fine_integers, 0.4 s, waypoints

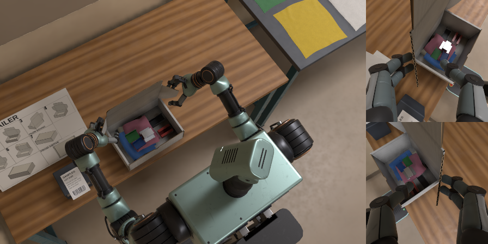R 527 -140 1023, 33 51 -79, 84 -54 0, 50, tips 0 -34 146, 12 34 146, -12 32 146. L 533 149 1023, 29 -53 -80, -88 -48 1, 50, tips 0 34 146, 12 -34 147, -12 -33 147. Base. Camera -25 294 2476, 27 -26 -93, -57 -82 6
52657,-14026,102286,-23807,-12996,-8105,4974,0,-3394,14562,1151,3357,14630,-1152,3224,14650,53297,14929,102262,23272,-13713,7790,4980,0,3378,14568,1152,-3368,14698,-1151,-3256,14681,0,0,0

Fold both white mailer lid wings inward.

52453,-13288,102303,-23632,-13130,-8201,4810,0,-3416,14564,1152,3111,14592,-1151,3144,14637,52987,14162,102206,23120,-13787,7892,4771,0,3361,14570,1151,-3022,14687,-1151,-3248,14621,7,11,-2
